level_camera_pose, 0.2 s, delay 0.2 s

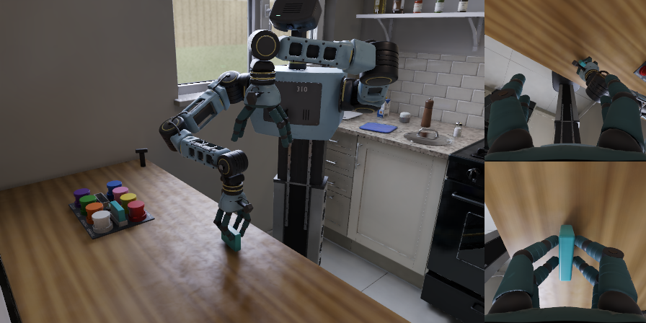R -30 595 979, -1 100 0, -82 0 -57, 19, tips 19 -15 132, 19 20 132, -19 19 132, -19 -17 132. L 48 270 890, 0 100 0, -93 0 37, 112, tips 19 66 131, 19 -66 131, -19 -66 131, -19 66 131. Base. Camera 648, 0 35 94, 100 0 0
R493649495499600500418500443019t500500500i500500500m500500500r500500500 L512568472500600500407500537112t500500500i500500500m500500500r500500500 B500500500

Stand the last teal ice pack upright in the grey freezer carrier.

R489641497499600500419500442002t500517492i500475489m500476489r500522490
